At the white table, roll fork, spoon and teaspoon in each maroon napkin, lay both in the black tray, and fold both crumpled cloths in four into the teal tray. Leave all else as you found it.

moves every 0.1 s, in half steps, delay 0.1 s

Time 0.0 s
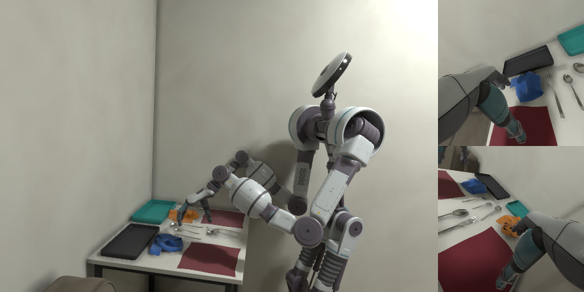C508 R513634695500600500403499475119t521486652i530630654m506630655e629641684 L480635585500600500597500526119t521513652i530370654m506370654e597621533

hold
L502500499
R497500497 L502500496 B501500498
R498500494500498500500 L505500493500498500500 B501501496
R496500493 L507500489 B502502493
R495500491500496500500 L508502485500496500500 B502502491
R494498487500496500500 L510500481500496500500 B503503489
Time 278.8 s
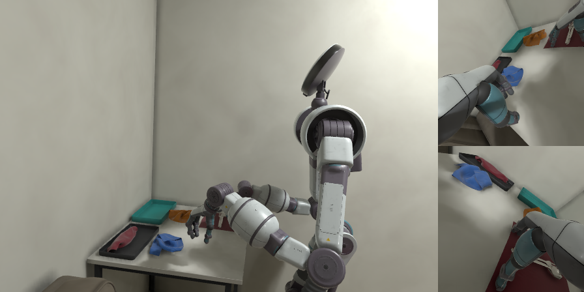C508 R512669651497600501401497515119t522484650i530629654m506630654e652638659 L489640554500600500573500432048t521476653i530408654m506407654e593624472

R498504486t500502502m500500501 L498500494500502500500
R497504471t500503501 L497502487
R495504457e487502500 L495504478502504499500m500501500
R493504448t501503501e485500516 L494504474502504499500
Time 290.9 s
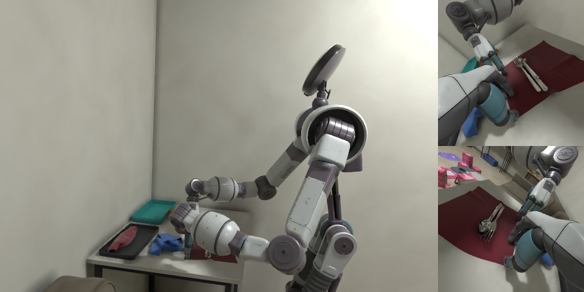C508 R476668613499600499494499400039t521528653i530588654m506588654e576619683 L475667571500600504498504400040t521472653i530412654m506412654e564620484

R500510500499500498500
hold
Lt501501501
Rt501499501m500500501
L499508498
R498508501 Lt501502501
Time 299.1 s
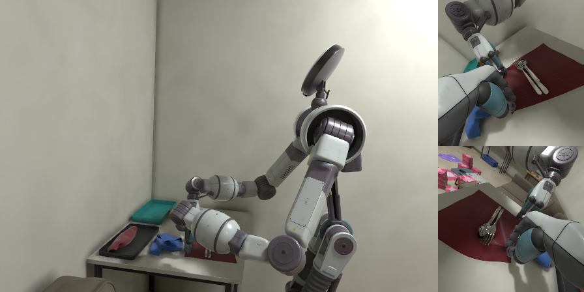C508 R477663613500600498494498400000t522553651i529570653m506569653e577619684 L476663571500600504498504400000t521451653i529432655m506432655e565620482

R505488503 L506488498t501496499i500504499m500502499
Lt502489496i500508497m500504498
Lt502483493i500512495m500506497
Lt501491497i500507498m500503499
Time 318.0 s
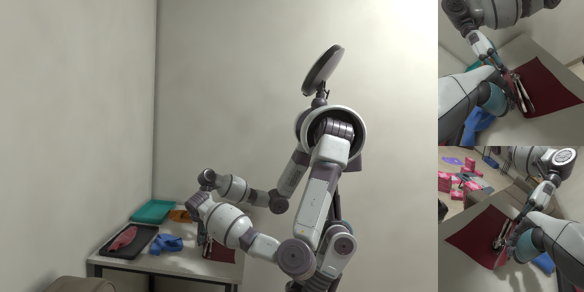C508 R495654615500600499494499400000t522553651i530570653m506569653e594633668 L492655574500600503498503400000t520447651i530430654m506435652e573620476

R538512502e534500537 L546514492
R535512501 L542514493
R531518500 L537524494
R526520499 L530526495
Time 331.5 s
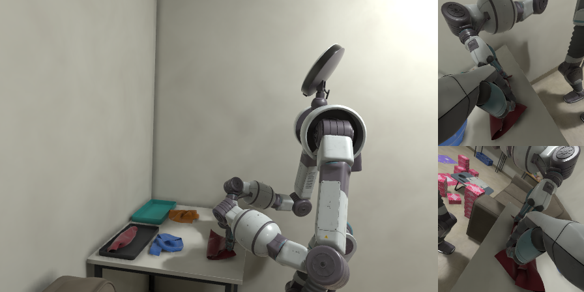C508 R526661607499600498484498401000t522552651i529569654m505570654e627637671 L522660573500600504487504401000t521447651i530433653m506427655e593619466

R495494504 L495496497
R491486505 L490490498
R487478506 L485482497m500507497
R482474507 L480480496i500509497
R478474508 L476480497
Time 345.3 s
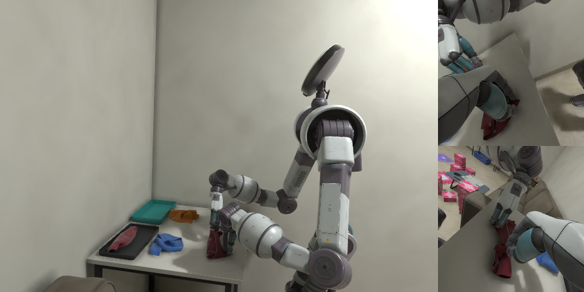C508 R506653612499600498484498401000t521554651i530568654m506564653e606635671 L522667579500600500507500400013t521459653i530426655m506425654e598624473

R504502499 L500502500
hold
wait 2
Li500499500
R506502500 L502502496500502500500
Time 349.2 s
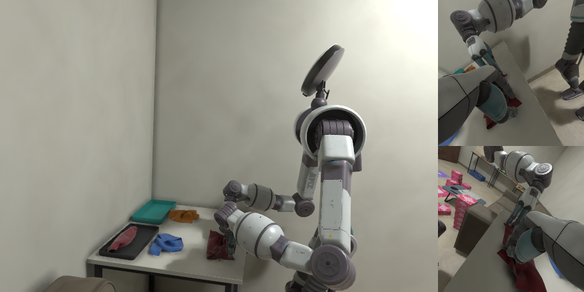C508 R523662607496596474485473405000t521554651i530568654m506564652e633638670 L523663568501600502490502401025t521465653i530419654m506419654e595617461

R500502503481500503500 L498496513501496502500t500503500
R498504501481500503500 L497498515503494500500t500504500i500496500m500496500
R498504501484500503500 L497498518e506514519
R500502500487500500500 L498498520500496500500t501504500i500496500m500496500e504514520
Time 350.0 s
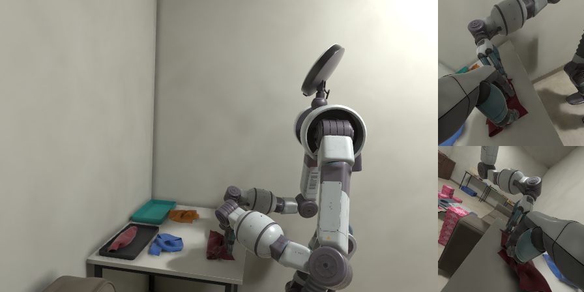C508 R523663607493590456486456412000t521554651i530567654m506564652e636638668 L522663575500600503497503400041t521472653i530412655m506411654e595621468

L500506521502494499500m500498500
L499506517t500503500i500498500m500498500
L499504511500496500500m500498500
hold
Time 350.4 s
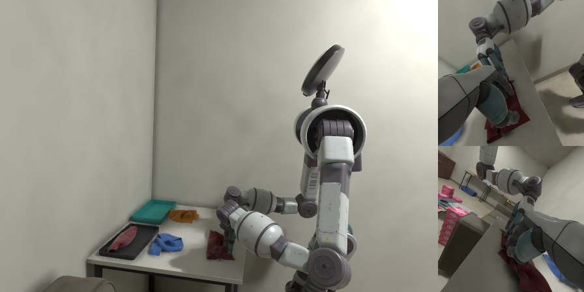C508 R523663607493590456486456411000t521554651i530567654m506564652e636638668 L522664579500600504501504400047t521475653i530408655m506409654e596623471

hold
hold
L500506500
L500512500
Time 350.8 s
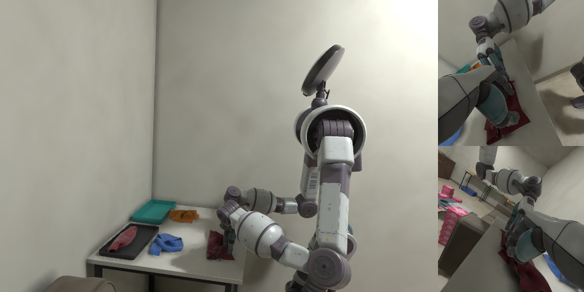C508 R523663607493590456486456411000t521554651i530567654m506564652e636638668 L522664579500600504502504400048t521476653i530408655m506407654e596623471

L500520500
L500524500
L502516499
L502506499
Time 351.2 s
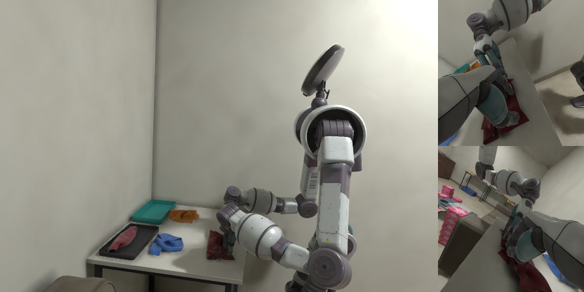C508 R523663607493590456486456411000t521554651i530567654m506564652e636638668 L522668579500600504502504400048t521476653i530408655m506407654e597623471

hold
Lt501501501
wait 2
L500506500t501500500
L500506503t501495500i500503500m500502500
Lt501491499i499506499m500503500
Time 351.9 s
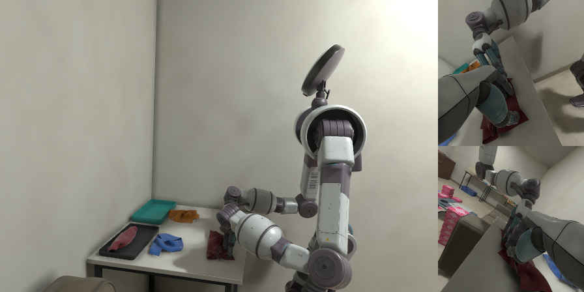C508 R523663607493590456486456411000t521554651i530567654m506564652e636638668 L522668579500600503502503400047t521475653i530409655m506408654e596623471

Lt501488498i499508499m500504499
Lt501483497i500510498m500505499
Li500507499m500505499
Lt500494500
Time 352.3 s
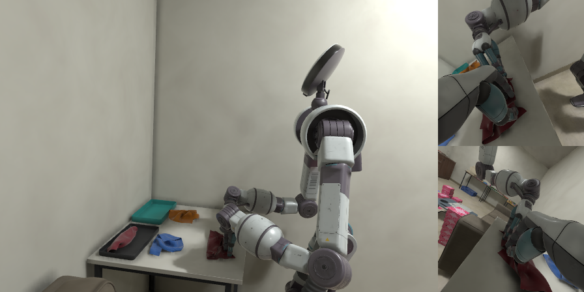C508 R523663607493590456486456411000t521554651i530567654m506564652e636638668 L522668579500600503502503400023t522460650i530420653m506414653e597623471

Lt500501501i500500501
L501502502t500504502m500501501
Li500498501
Lt499507502i500497501m500500501
L500504500t499510502i500495501m500498501
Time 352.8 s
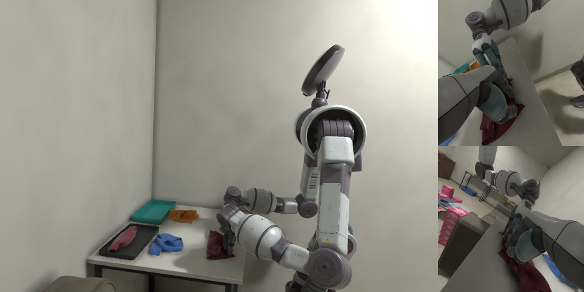C508 R523663607493590456486456411000t521554651i530567654m506564652e636638668 L522668580500600503502503400023t522460652i530418654m506415654e597624471

Lt499511501m500498500
Lt499512501i500497500
Lt499511502
Lt500510502
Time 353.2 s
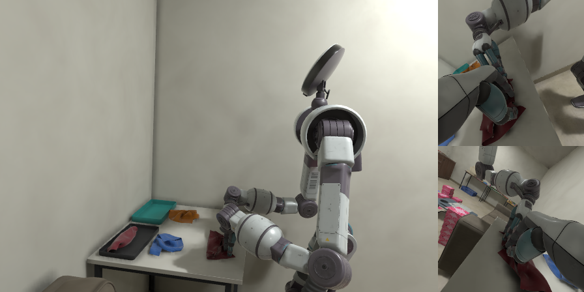C508 R523663607493590456486456411000t521554651i530567654m506564652e636638668 L522668580500600503502503400032t521466652i530414655m506413654e597624471

Lt500510502
Lt500503501
L500508500t500498500i500503500m500501500
Lt500492499i500505499m500502500
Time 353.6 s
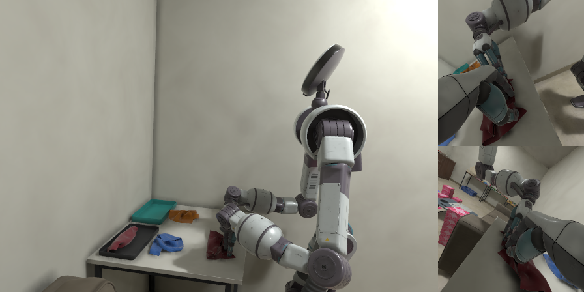C508 R523663607493590456486456411000t521554651i530567654m506564652e636638668 L522668580500600503502503400035t522469653i530414655m506413654e596624472

Lt501486497i500509498m500504499
L501508502t501483496i500510498m500505499
Lm500505499
Lt500496500i500502500m500503500
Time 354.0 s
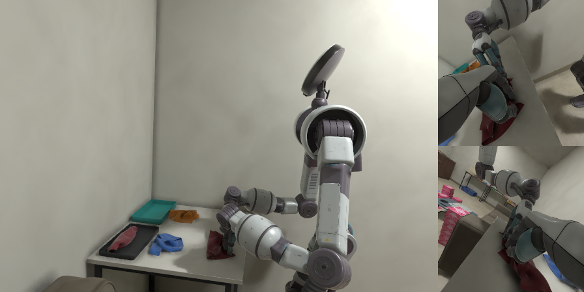C508 R523663607493590456486456411000t521554651i530567654m506564652e636638668 L522668580500600503502503400012t523454650i530425652m506418653e597624472

Lt499506502i500497501m500500501
Lt499508503i500496502
Lm500500501
L500504500t499507502i500498501
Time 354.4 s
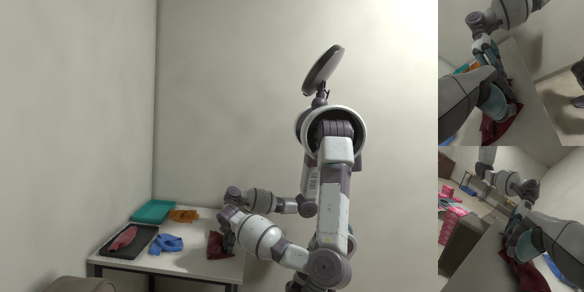C508 R523663607493590456486456411000t521554651i530567654m506564652e636638668 L522668580500600504502504400016t522457651i530422654m506419654e597624472

Lt499507502
L500506500t499504502
L500506500t500500501i500502500m500501500
Lm500501499
Lt500501500
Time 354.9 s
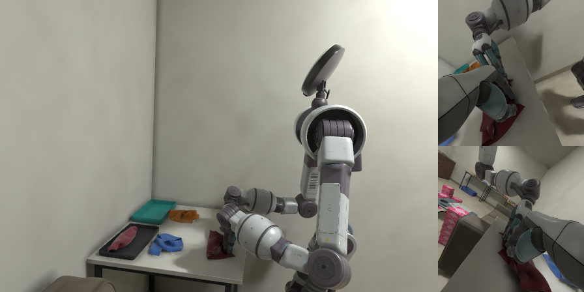C508 R523663607493590456486456411000t521554651i530567654m506564652e636638668 L522668580500600503502503400015t522457652i530423654m506420654e597624472

Lm500501500
Lt499503501
Lt500502501
Lt500498500i500502499m500502499
Lt500495499i500504499m500503499
Lt501490497i500508498m500504499
Lt501488497i500508498m500504499
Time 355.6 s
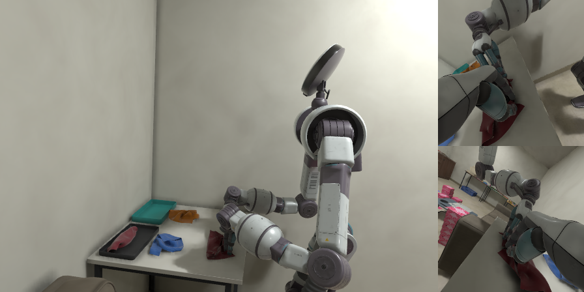C508 R523663607493590456486456411000t521554651i530567654m506564652e636638668 L522668580500600503502503400010t522455651i530426653m506423653e597624472

Lt501490497i500506498m500503499
L498502501i500505498m500503499
Lt501493498
hold
Lm500503500
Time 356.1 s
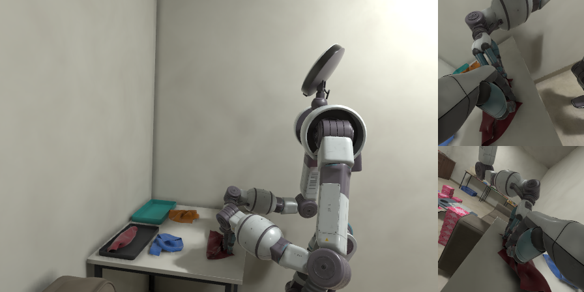C508 R523663607493590456486456411000t521554651i530567654m506564652e636638668 L522668581500600504502504400000t522448650i530429653m506426653e596624472

Lt501493498
Li500507498
hold
Lt501492497m500503499
Li499508498
hold
hold
Lt501491497
Lm500503499
Lt501490497i500508497
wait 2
R496494501503500500500 L500494497
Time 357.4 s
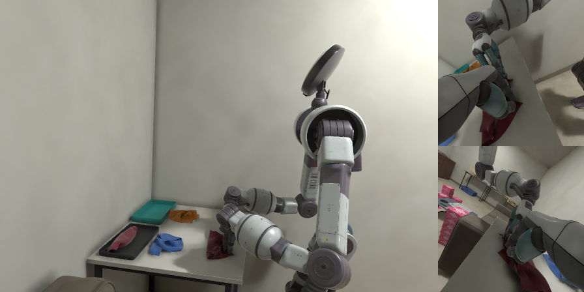C508 R523663607493590456486456411000t521554651i530567654m506564652e636638668 L522668581500600504502504400000t522449651i530430653m506428653e597624472

R494488502504500499500 L499486496
R490482503504500499500e487502500 L495476494
R488482505506500498500 L492472494
R485482505507500499500 L491472492
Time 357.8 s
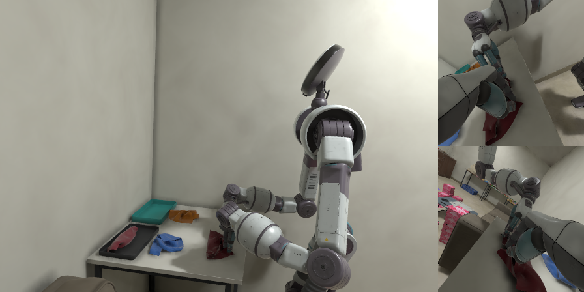C508 R521659608494592460485460410000t521554651i530567654m506564652e633638669 L521663579500600504502504400000t522449651i530430653m506428653e595623471

R481482506507500499500 L488476492
R481486506507500499500 L485478492
R480486504507500499500 L479480491e486498502
R478488505509500498500 L475482492
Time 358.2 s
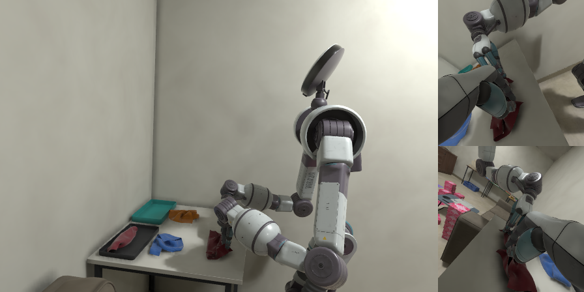C508 R518656609494593464485464408000t521554651i530567654m506564652e628637671 L518659578500600504502504400000t522449651i530430653m506428653e592622470

R478490505509500498500 L474486494
R478492505507500499500 L471488496
R477494504507500499500 L470492499
R477494504507500499500 L473494499
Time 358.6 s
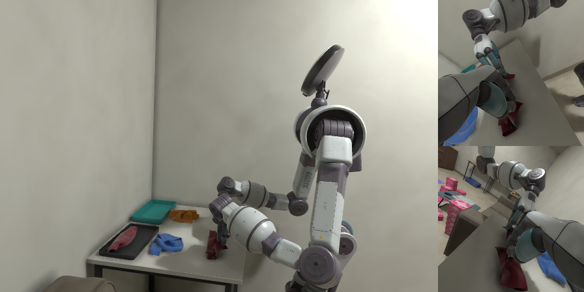C508 R513655610495595470485469406000t521554651i530567654m506564652e621637672 L512656577500600504502504400000t522449651i530430653m506428653e587622471

R477494504507500499500 L473496499
R484498503507500499500 L476498499
R487498503 L483500501
L493500501
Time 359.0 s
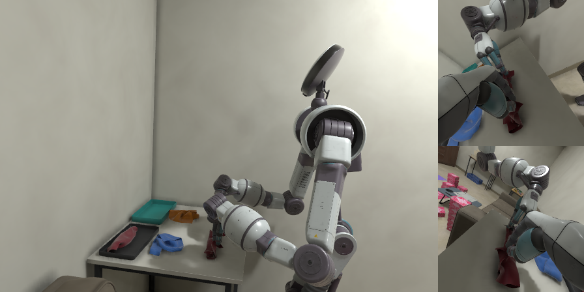C508 R509654611496596474485474405000t520555651i530567654m506564652e617636673 L507656577500600504502504400000t522449651i530430653m506427653e584622472

hold
hold
R493500501499500493500 L493500498499500493500
R484500503500500484500 L486500499498500486500
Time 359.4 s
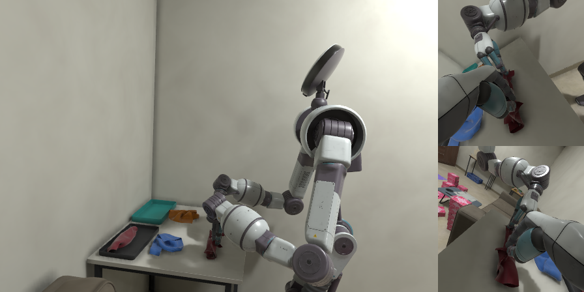C508 R509654611497596474485474405000t520555651i530567654m506564652e615636673 L507656577502600504501504400000t522449651i530430653m506427654e583622473

R475500505498500476500e451496492 L476502499496500477500
R474504506497500471500e446494489 L474504501495500473500
R473504505495500470500 L473504499495500470500
R474502504495500470500 L474502501494500468500
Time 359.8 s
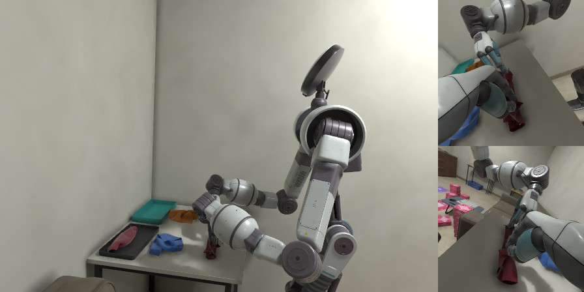C508 R504654612515595471480475405000t520556650i530565653m506564653e604635671 L503656577520598501502501400000t522449651i530430653m506428653e573621478

R475504505495500470500 L474504501494500468500
R474504504497500471500 L473504502495500470500
R474504504497500471500 L474506504495500470500
R476508502497500469500e446480504 L474506504495500470500
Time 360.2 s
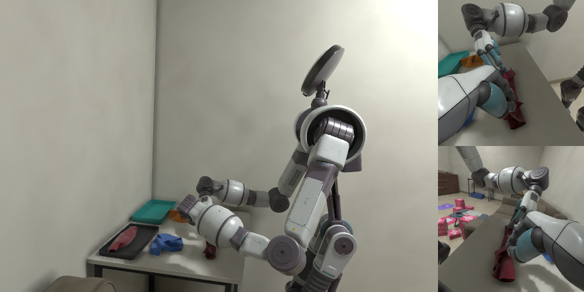C508 R500655613535588469475477406000t520555650i530566654m506564653e592632669 L499656577541591498501497400000t522449651i530430653m506428653e562620486

R477510504497500469500e447474518 L476508502495500470500
R475510505497502471500e449476512 L476510502495500470500
R477512504497502471500e451480497 L479512503494500471500
R480516501495500470500e450478500 L479514503494500471500
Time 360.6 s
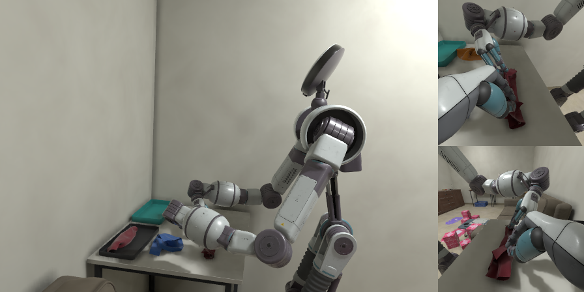C508 R496656613554577466469480407000t520555650i530566654m506564653e581627671 L494658578560580495500494400000t522449651i530430653m506428653e553619494

R479516503497500471500e451474510 L479516503495500473500
R480516504498500476500e457476505 L479516503496500474500e462486532
R484512503497500481500t503507498i499493497m500499500e466480500 L484514503496500480500e466482519
R490508501498500486500t502499500i500498499m500501501e474484501 L488508502497500487500e472482508
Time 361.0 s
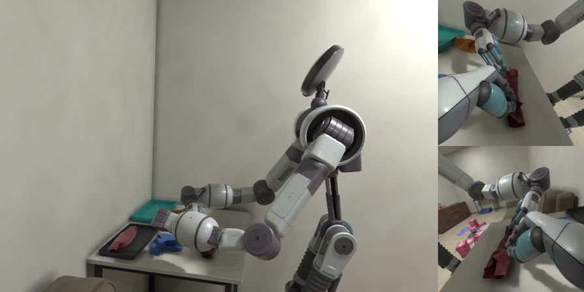C508 R492659614568564464466484407000t520555651i530566654m506565653e572622671 L491660578575566493498491400000t522449651i530430653m506428653e544616501

Rt501494501i500501500m500503501e487490503 Le487490503
R500504500500502497500i500501500
R500500500t501496501m500502501 L500500500500498500500m501503499
Rt501501500i500499500m500499500
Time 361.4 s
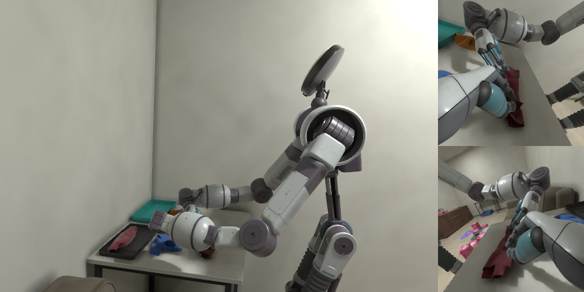C508 R492659614569562464465485408000t521550651i530567654m506567654e570621672 L490661578576565493499490400000t522449651i530430653m506428653e543615501

Rt500495502i500502501m500500501 L500502500500500500500
Rt500499501i500498501m500497500 Lm500503499
Rt500500501 Lt501490496
R496504501 L497502500i500509497
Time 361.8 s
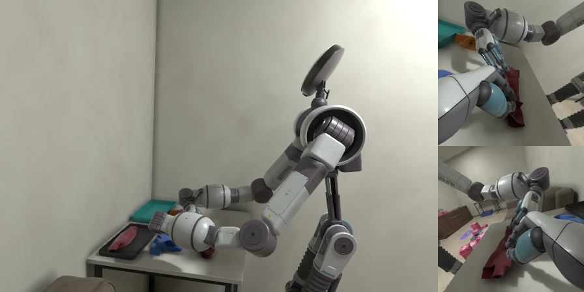C508 R492659613569562464465485408000t521548653i530567655m506565654e570621672 L490661578576565493499490400000t522449651i530430653m506429653e543615501

R491508502t501503500i500497499 L492506499
R488510502i500496499m500499500 L489508499
R490510501t502509497i499492497m500497499 L488508502
R489510499t502510497i499492497 L490506501
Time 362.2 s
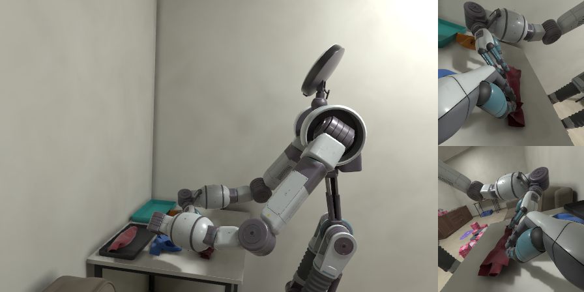C508 R490661614569562464465485408000t521550653i530564655m506563654e568620671 L489662578576565493499491400000t523449651i530430654m506429653e541614503

R489508499t501502499i500497499m500499500e484488506 L490506501
R490508501i500498499e483484514 L490506498
R491508502t501500499e485486513 L492506499
Re491494505 L494504500
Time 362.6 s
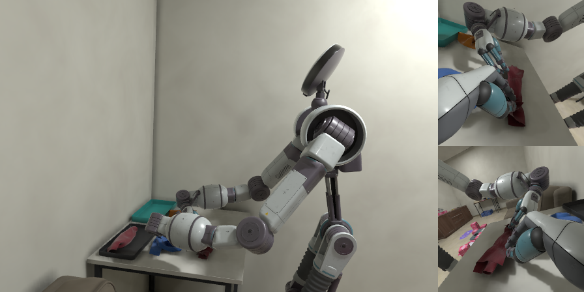C508 R488663614569562464465485407000t521549652i530564654m506563654e565617672 L487663578576565493499491400000t523449651i530430654m506429653e540613504

R497502500
hold
hold
R497496503i500499500m500501500 Lt500490497i499508497
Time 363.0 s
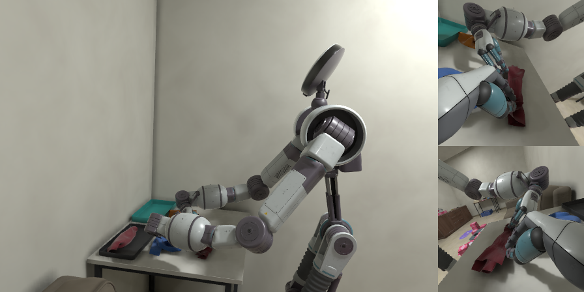C508 R488663614569562464465485408000t521549652i530564654m506563654e565617672 L486663578576565493499491400000t523449651i530430654m506429653e540613505

R493492504t500501500i500501500m500502500 Lt500491497m500502499
R491488505t500498501i500504501m500506501 Lt500495499i499505499m500501500
R493490504i500505500 Lt499503501i500499500m500499501
R494490502t501495501i500507500m500507500 Lt499510502i500495501m500496501
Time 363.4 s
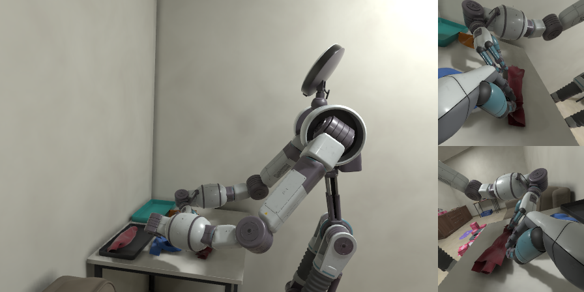C508 R486661615569562464465485408000t521548653i530567655m506567655e563616673 L486663578576565493499491400000t522450652i529430654m506428654e540613504

R493490501m500505500 Lt499509502i500496501m500498501
R496488501501500507500 Lt499510502i500493501m500495501
R501486502502500514500 Lt500503500i500498500m500499500
R504482502503500516500 Lt500504500i500496500m500496500
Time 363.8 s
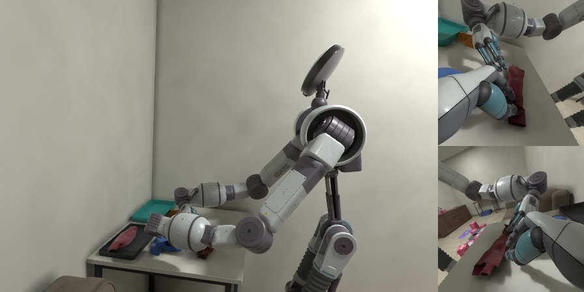C508 R485659615566566464466484407008t521544653i530572655m506572655e564616674 L486664578576565493499491400016t521460654i530424655m506424655e540613504

R506482500502500514500 Lt501500500i500501500m500500499
R503482500500500516500 Lt500504500i500497500m500496500
R503486500502500514500 Lt500506500i500494500m500494500
R501490502501500510500 Lt500506500
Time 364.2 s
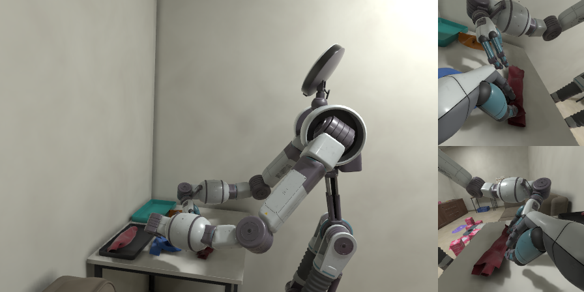C508 R486656615558573465468482407008t521544653i530572655m506572655e569618677 L486664578576565493499491400022t521463653i530421655m506421654e540613504

Lm500496500
hold
Lt500501500
hold
L498498501
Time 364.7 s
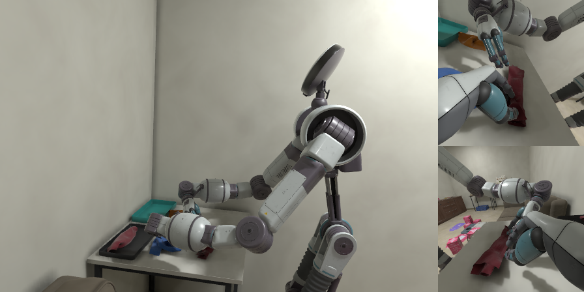C508 R486655615557574465468481407008t521544653i530572655m506572655e569618678 L486663578576565493499491400030t521467653i530417655m506417654e540613504

R503496500505504503500 L490484501
R507492499509508508500 L482468500i500501500
R511486501513514512500 L483460496498496507500
R514486501517516514500 L492464494496490517500t500499500m500501500
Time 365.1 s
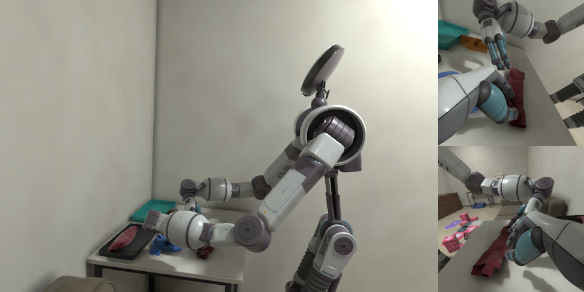C508 R486654615552579467464485408008t521544653i530572655m506572655e574619681 L483658578575566493500490400030t521467653i530418655m506417654e538612504

R518484500519518516500 L501470489494486524500i500501500
R519484497516518515500 L504472489495486525500
R512490498509512511500 L505486493496492517500m500501500
hold
